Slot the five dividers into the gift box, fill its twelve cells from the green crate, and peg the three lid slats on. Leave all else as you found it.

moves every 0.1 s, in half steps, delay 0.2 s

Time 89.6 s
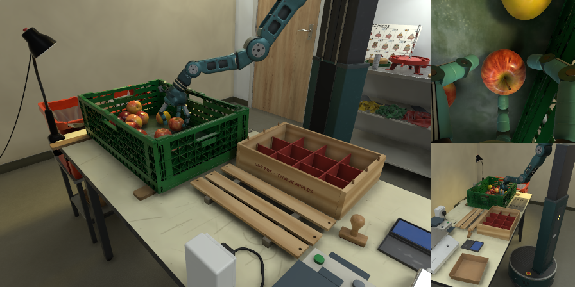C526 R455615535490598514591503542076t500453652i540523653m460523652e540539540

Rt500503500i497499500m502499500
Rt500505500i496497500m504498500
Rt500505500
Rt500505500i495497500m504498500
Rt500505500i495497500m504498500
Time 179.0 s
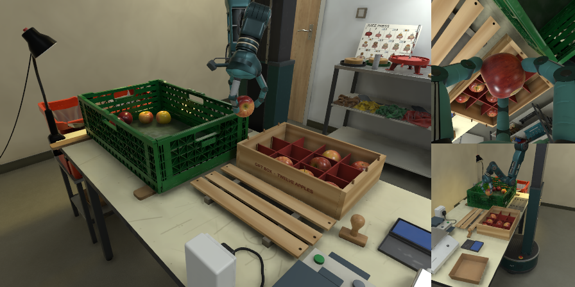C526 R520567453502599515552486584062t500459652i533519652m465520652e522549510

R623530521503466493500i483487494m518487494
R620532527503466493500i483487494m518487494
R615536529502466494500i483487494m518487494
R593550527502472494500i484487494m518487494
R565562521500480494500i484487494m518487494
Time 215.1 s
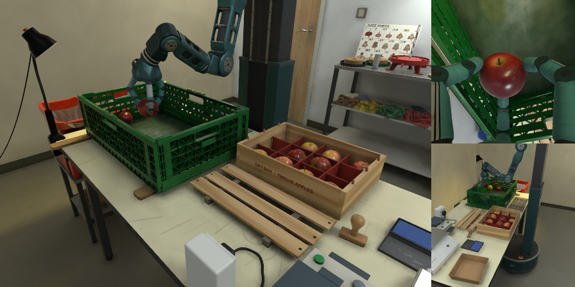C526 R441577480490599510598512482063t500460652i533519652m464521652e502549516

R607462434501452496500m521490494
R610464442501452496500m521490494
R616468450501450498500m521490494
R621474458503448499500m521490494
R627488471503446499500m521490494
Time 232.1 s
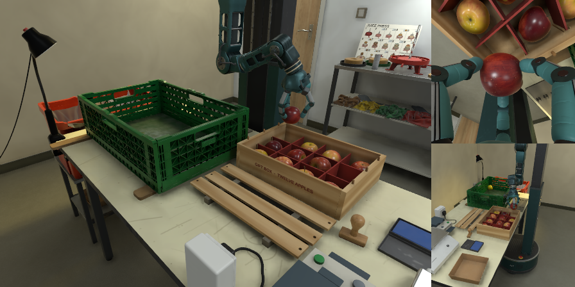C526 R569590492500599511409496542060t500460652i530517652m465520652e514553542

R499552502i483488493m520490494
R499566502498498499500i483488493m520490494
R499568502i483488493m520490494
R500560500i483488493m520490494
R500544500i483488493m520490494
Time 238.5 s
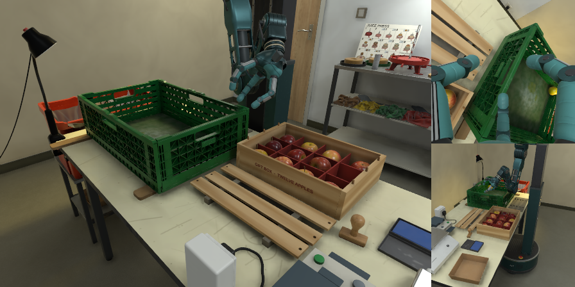C526 R518558446435568466432469566074t500454652i539523653m461523652e528568515

R395464449497520503500
R384484468502512501500
R376496487503506499500
R376506506501502496500
R377514519501498496500
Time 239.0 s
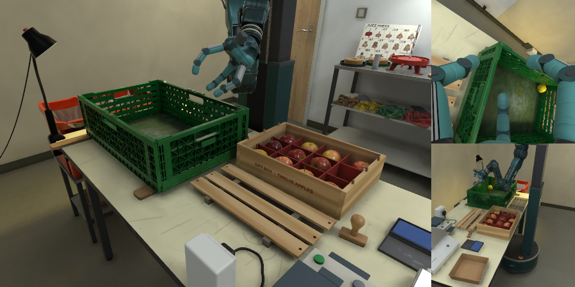C526 R491546433427564476446468578074t500454652i539523653m461523652e523560495

R379518531502498494500
R382520540500498494500
R387522549500496494500
R391522557500498496500
R394522564500500496500
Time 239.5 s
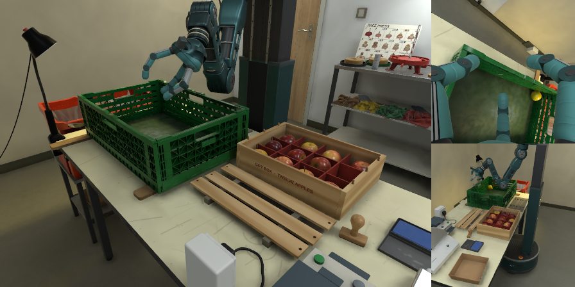C526 R458551441431568476444470577074t500454652i539523653m461523652e504561500

R396524569500500496500
R399526573500502496500
R404526577500504494500
R409526581500504494500
R411526586502504494500
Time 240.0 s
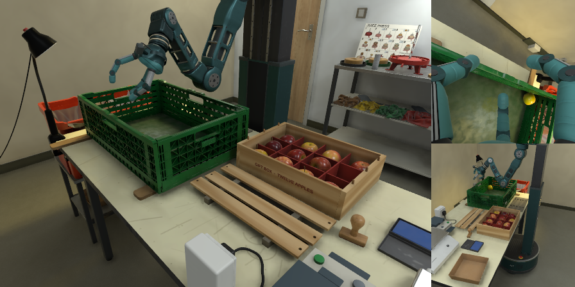C526 R429558460435572476442474577074t500454652i539523653m461523652e491562512

R416526592502506494500
R423526595500508494500
R432532598500508494500
R439538603501508496500
R449542605501508496500
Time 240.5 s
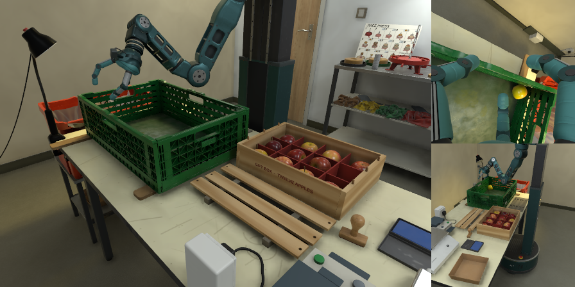C526 R408564482438576478444477580074t500454652i539523653m461523652e481561523

R459548606501508496500
R472556607503506499500
R483562605502506501500
R493570602501506503500
R497578593503504503500
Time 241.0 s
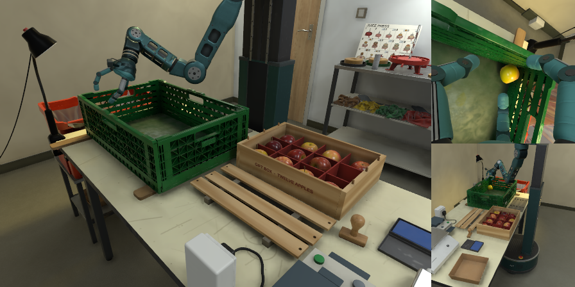C526 R395579514440578483449478583074t500454652i539523653m461523652e479561536

R485580567503504503500
R471578536
R467558513
R474536501
R486516497
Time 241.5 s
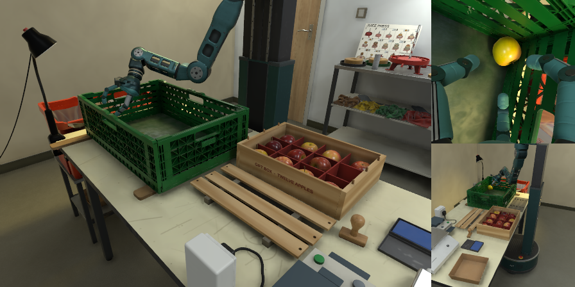C526 R390600533438577485452477584074t500454652i539523653m461523652e482562543

hold
hold
hold
hold
R487514495
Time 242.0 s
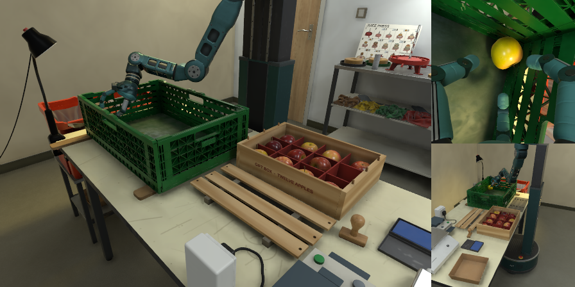C526 R388603533437577486452476584074t500454652i539523653m461523652e480561543

R473528492502500501500
R461540489
R453550488
R459546491
R471534493
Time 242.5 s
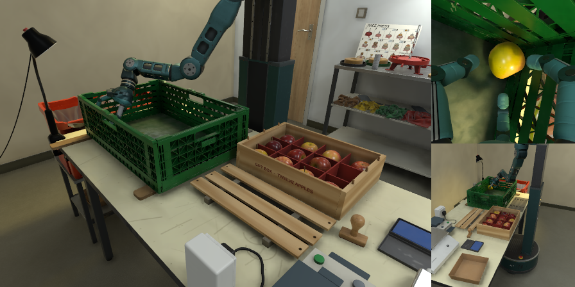C526 R382609531437577486452475584074t500454652i539523653m461523652e475558543

R486516497
hold
R500500500
Rt500503500i498499500m502499500
Rt500505500i496497500m504498500
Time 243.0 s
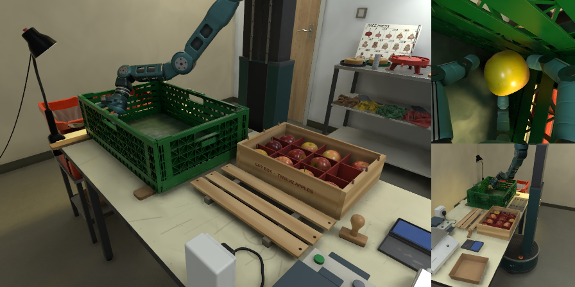C526 R376617530437577486452475584075t500454652i539523653m461523652e467553543

Rt500505500
Rt500505500i501500500m504498500
R502500501t500505500m504498500
Rt500505500m500500501
Rt500505500m499501500
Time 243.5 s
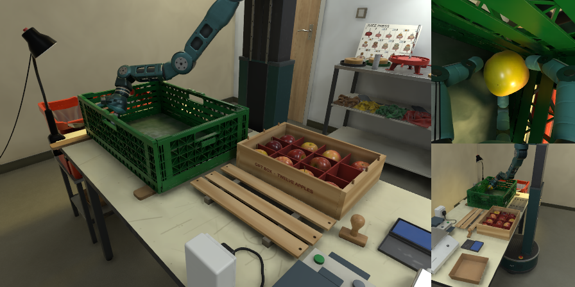C526 R376617530437577486452475584067t500460653i538522653m464521652e467553543

Rt500505500
Rt500503499i496498499m504497499
Rt500507497i488493497m513493497
Rt500513495i480489495m520489494
Rt500515495i479488494m521488493
hold
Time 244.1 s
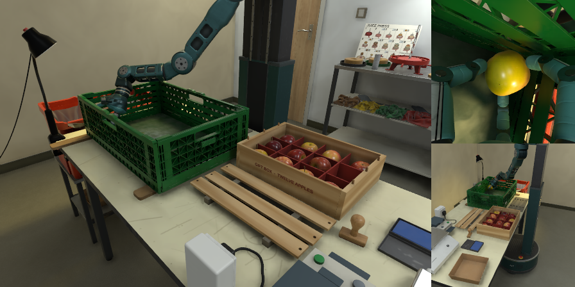C526 R376617530437577487452475584061t500466652i538522652m466520652e467553543

hold
R504482501
R510464502
R516444502
R522428500498502499500
R528410494494504498500
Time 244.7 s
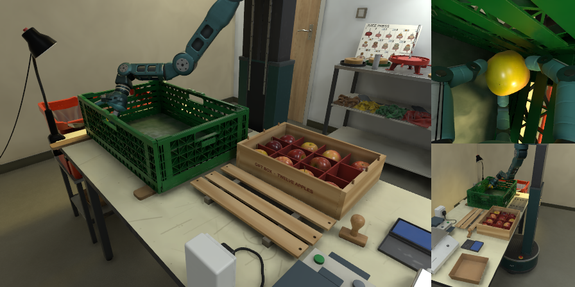C526 R377613530437577487452475584060t500467652i537521652m466520652e469554543

R534398485493506497500
R539392472493506497500
R542390458493504497500
R543398439493502495500
R539410421493498495500
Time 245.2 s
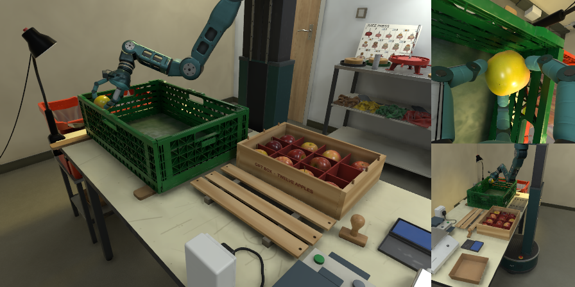C526 R384591528438577486455479587060t500467652i537521652m466520652e475559542

R532430401495494496500
R525448385496490494500
R523464378498486493500
R524478376501484492500
R530490377504482491500
